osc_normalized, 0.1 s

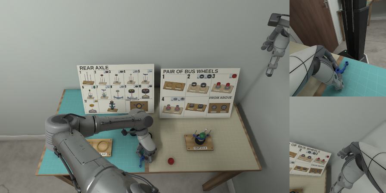R 605 47 554, 0 0 -100, 100 0 0, 104, tips 9 -10 133, 25 112 135, 7 113 135, -11 113 131. L 330 354 4, -34 12 -93, 31 95 1, 6, tips 17 -36 122, 18 -70 124, 7 -47 80, -11 -44 72. Base. Camera 80 224 908, 55 25 -80, 40 -92 -1

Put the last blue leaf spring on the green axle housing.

[0.000, 0.000, 0.000, 0.000, 0.000, 0.000, -1.00, 0.000, 0.000, 0.000, 0.000, 0.000, 0.000, 0.000, 0.000, 0.000, 0.000, 0.000, 0.000, 0.000, 0.000, 0.000, 0.000, 0.000, 0.000, 1.00, 0.000, -0.017, -0.006, 0.001, 0.020, -0.012, 0.000, 0.000, -0.013, 0.000, 0.000, -0.009, 0.000, 0.000, 0.000]
